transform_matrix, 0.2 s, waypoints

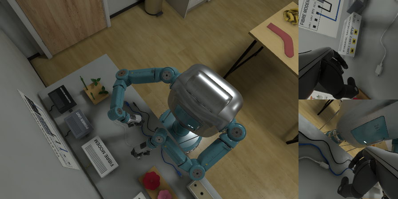R 404 -203 894, 14 27 -95, -83 56 4, 16, tips 17 25 107, 17 69 108, 6 44 74. L 520 -47 922, 28 32 -91, -79 62 -3, 16, tips 17 -25 106, 17 -69 108, 6 -44 74. Base. Camera 641 37 2182, -31 -22 -93, -70 72 6
right matrix: -0.539 -0.831 0.138 0.404 -0.786 0.555 0.271 -0.203 -0.302 0.038 -0.953 0.894; gripper: 0.016; thumb: 0.017 0.025 0.107; index: 0.017 0.069 0.108; middle: 0.006 0.044 0.074
left matrix: -0.549 -0.787 0.282 0.520 -0.721 0.616 0.317 -0.047 -0.423 -0.029 -0.906 0.922; gripper: 0.016; thumb: 0.017 -0.025 0.106; index: 0.017 -0.069 0.108; middle: 0.006 -0.044 0.074
base: 0.000 0.000 0.000

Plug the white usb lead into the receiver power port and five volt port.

right matrix: -0.531 -0.836 0.141 0.388 -0.789 0.548 0.279 -0.222 -0.310 0.037 -0.950 0.896; gripper: 0.017; thumb: 0.017 0.025 0.106
left matrix: -0.550 -0.785 0.285 0.523 -0.721 0.618 0.312 -0.065 -0.421 -0.034 -0.906 0.919; middle: 0.006 -0.043 0.074
